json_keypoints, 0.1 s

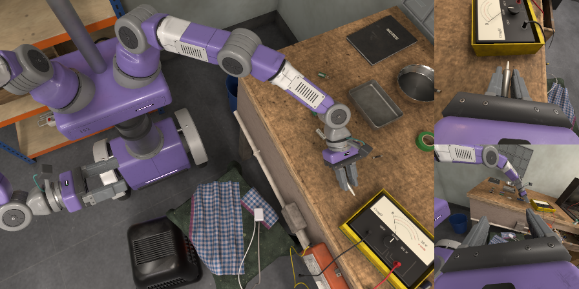R 433 -16 234, -4 98 -19, 89 12 44, 80. L 653 565 42, 74 0 -67, 0 -100 0, 22. Camera 753 146 943, -38 12 -92, 39 92 -4
{"right": {"points": [438.1, -134.0, 256.5, 388.7, -22.3, 211.8, 478.3, -10.3, 255.6]}, "left": {"points": [563.3, 565.1, 122.4, 652.7, 544.4, 42.2, 652.5, 586.4, 42.2]}}

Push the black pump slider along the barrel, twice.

{"right": {"points": [445.0, -85.8, 256.4, 416.5, 24.1, 207.2, 466.0, 35.0, 240.1]}, "left": {"points": [554.7, 550.1, 149.9, 643.5, 538.2, 69.5, 643.6, 558.2, 69.1]}}
